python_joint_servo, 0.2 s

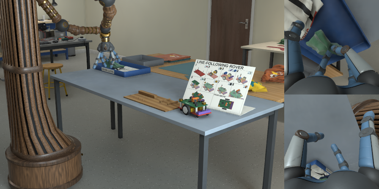R joints 75 75 -137 122 48 -63 -36, 406 -341 948, 0 0 -100, -18 98 0, 37, tips 0 -47 179, 127 0 173, 0 10 179, -140 0 160. L joints -17 29 24 59 -11 -75 -3, 795 201 873, 20 1 -98, -98 -1 -20, 0, tips 0 10 180, 115 0 177, -1 -9 181, -115 0 177. Torso joints 614. Base. Camera -1114 -2597 1467, 61 74 -27, 77 -64 -1
right.servo_j([1.312, 1.307, -2.383, 2.127, 0.838, -1.095, -0.636])
right.gripper.move(0.037)
right.move_thumb(0.000, -0.047, 0.179)
right.move_index(0.127, 0.000, 0.173)
right.move_middle(0.000, 0.010, 0.179)
right.move_ring(-0.140, 0.000, 0.160)
left.servo_j([-0.294, 0.507, 0.413, 1.036, -0.191, -1.301, -0.053])
left.gripper.move(0.000)
left.move_thumb(0.000, 0.010, 0.180)
left.move_index(0.115, 0.000, 0.177)
left.move_middle(-0.001, -0.009, 0.181)
left.move_ring(-0.115, 0.000, 0.177)
torso.move(0.614)
base.move(0.000, 0.000, 0.000)

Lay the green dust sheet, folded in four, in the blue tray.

right.gripper.move(0.038)
right.move_index(0.132, 0.000, 0.168)
right.move_middle(0.000, 0.011, 0.179)
right.move_ring(-0.140, 0.000, 0.161)
left.servo_j([-0.299, 0.484, 0.415, 1.047, -0.178, -1.307, -0.053])
left.move_thumb(0.000, -0.017, 0.162)
left.move_middle(0.000, 0.030, 0.152)
